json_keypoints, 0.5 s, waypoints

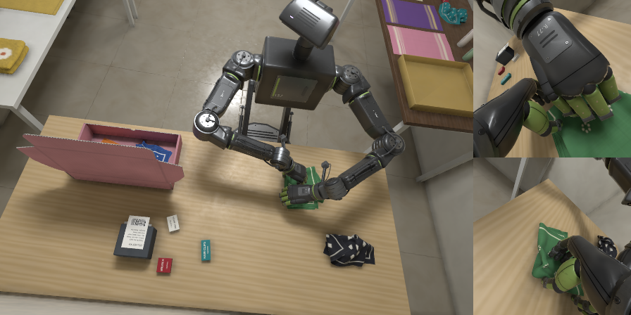R 398 57 35, 1 -1 -100, 1 100 -1, 45, tips 15 17 125, 21 77 125, 4 77 125, -13 77 121, -28 79 109. L 490 54 36, -1 1 -100, 1 100 1, 45, tips 15 -17 124, 21 -77 125, 4 -77 126, -12 -78 122, -28 -79 109. Base. Camera 835 -256 1082, -43 5 -90, -8 99 10
{"right": {"points": [396.4, 58.3, 155.1, 397.7, 24.2, 35.6, 398.3, 88.9, 34.6], "thumb": [14.8, 17.1, 124.6], "index": [21.0, 76.7, 125.3], "middle": [3.8, 76.9, 125.0], "ring": [-12.8, 77.2, 121.3], "little": [-27.8, 79.1, 109.3]}, "left": {"points": [490.9, 53.0, 155.7, 490.2, 86.7, 36.1, 489.8, 22.0, 35.4], "thumb": [15.0, -17.0, 124.0], "index": [21.1, -76.9, 125.2], "middle": [4.1, -76.6, 125.6], "ring": [-12.3, -77.6, 121.7], "little": [-27.7, -79.4, 109.2]}, "base": [0.0, 0.0, 0.000]}

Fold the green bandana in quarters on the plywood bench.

{"right": {"points": [396.0, 39.3, 212.1, 392.9, 6.4, 92.2, 402.0, 70.8, 92.0], "thumb": [14.7, 17.2, 124.6], "index": [21.0, 76.8, 125.3], "middle": [3.8, 77.0, 124.9], "ring": [-13.5, 76.5, 121.7], "little": [-28.4, 78.4, 109.8]}, "left": {"points": [489.0, 67.8, 215.9, 484.5, 100.9, 96.1, 492.4, 36.3, 95.7], "thumb": [14.9, -17.1, 124.0], "middle": [4.1, -76.7, 125.6], "ring": [-12.3, -77.7, 121.7], "little": [-27.6, -79.6, 109.1]}, "base": [0.0, -0.2, 0.000]}
